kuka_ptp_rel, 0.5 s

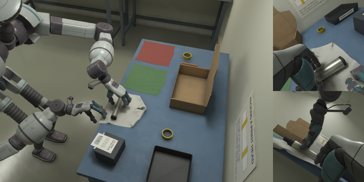R joints 44 41 -46 130 -40 -53 73, 671 -90 857, 78 11 -61, 61 8 79, 76, tips 13 -27 146, 30 69 155, 5 70 155. L joints 100 32 -75 111 39 -89 74, 740 -4 883, 0 -1 -100, -100 -1 0, 51, tips 21 -22 153, 30 -93 155, 6 -93 154. Torso joints 385. Base. Camera 1096 -807 1939, -20 65 -74, 96 29 0

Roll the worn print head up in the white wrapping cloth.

R: PTP_REL {A1 0.11, A2 -0.02, A3 0.00, A4 0.03, A5 0.12, A6 -0.06, A7 -0.11}
R: GRIP(74.8)
L: PTP_REL {A1 4.03, A2 -0.27, A3 2.49, A4 -2.18, A5 6.59, A6 -2.21, A7 -3.14}
